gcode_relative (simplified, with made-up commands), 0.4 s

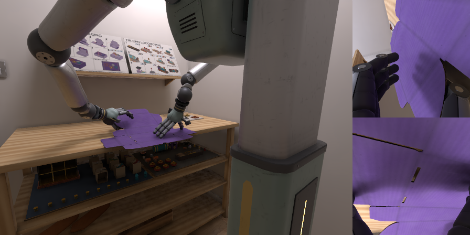R 495 -105 802, 35 16 -92, -30 95 5, 126, tips 0 -104 124, 23 103 128, 0 102 129, -23 103 128. L 671 74 862, 28 -89 -35, 14 40 -91, 47, tips 0 34 145, 23 -31 147, 0 -31 147, -23 -31 147. Base. Camera -278 398 1059, 80 -57 -18, -58 -82 1

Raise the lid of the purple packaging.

T1 G91 G1 X0.9 Y0.3 Z1.4 A2.3 B-5.5 C-0.5 S126.1
T1 M100 (thumb) 0.0 1.0 0.0
T2 G91 G1 X-23.2 Y1.8 Z2.7 A2.2 B-12.8 C-11.0 S43.3
T2 M100 (thumb) 0.0 -1.4 0.2
